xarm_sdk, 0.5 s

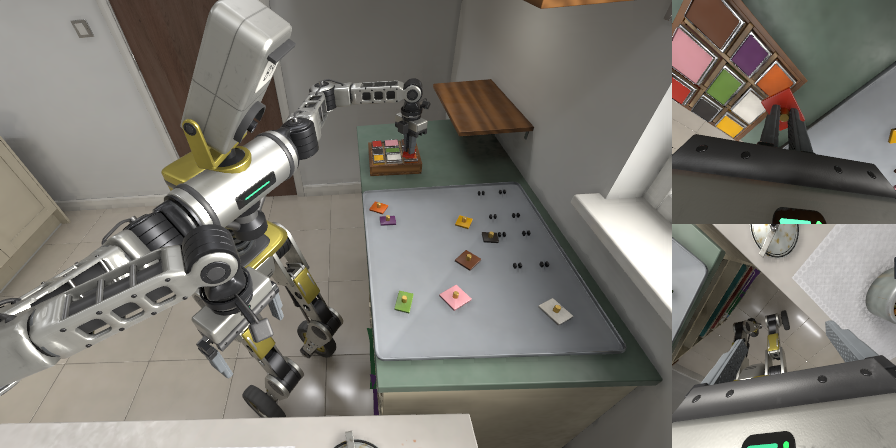R 320 -244 242, 0 0 -100, 0 -100 0, 110. L 184 629 106, 1 0 -100, 92 -39 1, 13. Base. Camera 634 -375 753, -47 57 -67, 82 57 -8
right.set_servo_cartesian([319.6, -244.1, 242.3, -180.0, 0.0, 0.0])
right.set_gripper_position(850)
left.set_servo_cartesian([184.4, 628.8, 106.4, 179.3, -0.3, 66.9])
left.set_gripper_position(98)
base.move(0.0, 0.0, 0.0)

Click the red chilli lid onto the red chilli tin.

right.set_servo_cartesian([319.6, -244.0, 242.5, -180.0, 0.0, 0.0])
left.set_servo_cartesian([55.7, 670.9, 98.2, 179.2, -0.2, 81.3])
left.set_gripper_position(0)
base.move(0.0, -0.1, 0.0)
